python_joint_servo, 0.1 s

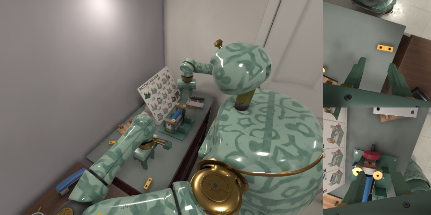R joints 77 71 -55 120 -138 132 61, 421 -348 970, 0 0 -100, -89 -46 0, 45. L joints 95 44 -79 135 133 -121 -43, 356 152 951, 0 0 -100, -8 100 0, 44. Torso joints 262. Base. Camera 101 419 1514, 44 -66 -61, -84 -53 -3
right.servo_j([1.351, 1.244, -0.962, 2.094, -2.412, 2.297, 1.067])
right.gripper.move(0.045)
left.servo_j([1.650, 0.771, -1.375, 2.364, 2.321, -2.111, -0.747])
left.gripper.move(0.044)
torso.move(0.262)
base.move(0.000, 0.000, 0.000)

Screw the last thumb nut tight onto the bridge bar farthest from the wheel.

right.servo_j([1.349, 1.246, -0.960, 2.095, -2.411, 2.295, 1.069])
left.servo_j([1.651, 0.770, -1.376, 2.365, 2.321, -2.111, -0.746])
base.move(-0.006, 0.020, -0.094)
